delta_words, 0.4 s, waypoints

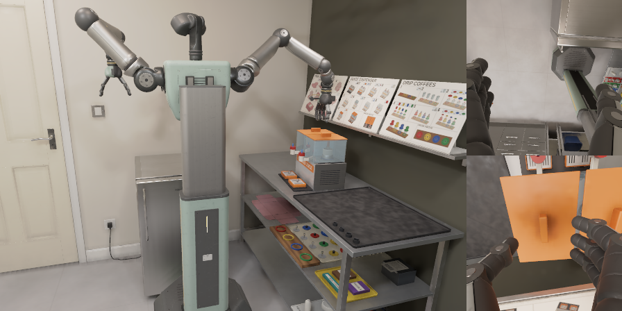R 532 303 1892, -1 100 3, -17 -3 99, 65, tips 0 -42 145, 23 41 147, 0 41 146, -23 41 146. L -656 163 1839, 0 100 0, 96 0 27, 126, tips 0 76 145, 23 -74 147, 0 -74 147, -23 -74 147. Base. Camera 728, 0 27 96, 100 -1 0

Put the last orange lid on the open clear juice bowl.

R left 29 up 68 near 9 tipaway 0 open 4t500497500i500502500m500502500r500502500 L left 1 near 1 tipaway 0 B500500500
